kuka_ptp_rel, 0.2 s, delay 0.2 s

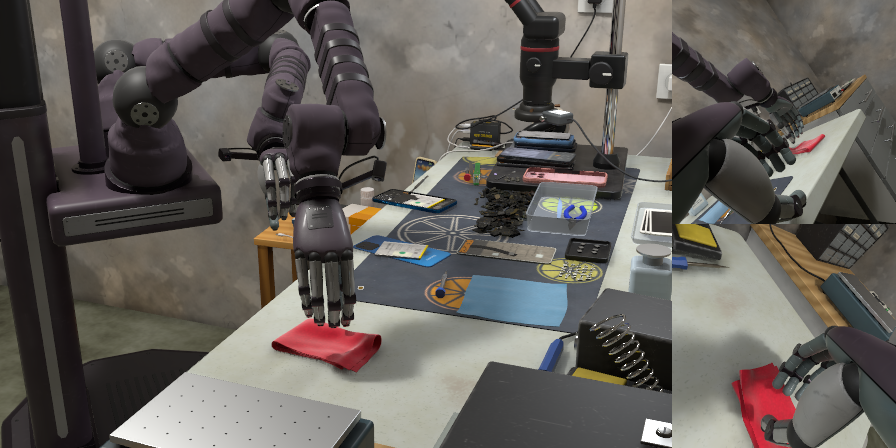R joints 12 45 -76 98 40 18 13, 212 -772 51, 2 0 -100, -25 -97 0, 30, tips 15 19 140, 21 65 140, 4 65 140, -13 65 136, -28 68 121. L joints -8 90 64 106 24 -12 -107, 225 -434 75, -17 -65 -74, 9 74 -67, 30, tips 15 -20 140, 21 -65 141, 4 -65 141, -13 -65 136, -27 -68 121. Torso joints 429. Camera -153 -1778 564, 32 88 -34, 94 -35 -3

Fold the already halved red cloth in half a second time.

R: PTP_REL {A1 0.45, A2 5.34, A3 -3.20, A4 -2.97, A5 -0.40, A6 6.94, A7 10.38}
R: GRIP(30.7)
